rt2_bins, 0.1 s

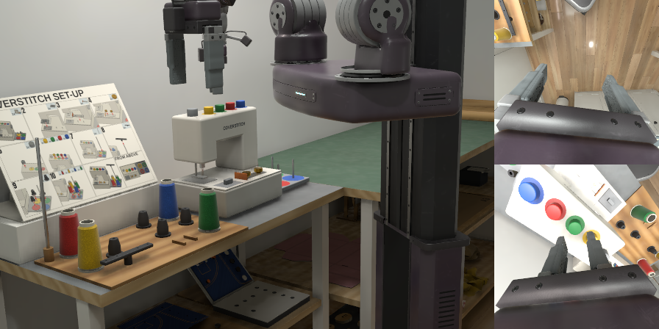R 174 -550 329, 1 -1 -100, 6 100 -1, 35. L 374 181 433, 0 0 -100, -40 92 0, 94. Base. Camera 582 1254 537, -26 -94 -23, -96 27 -3

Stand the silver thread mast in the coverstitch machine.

0 144 139 129 127 126 128 161 128 128 128 128 128 128 0 128 128 128
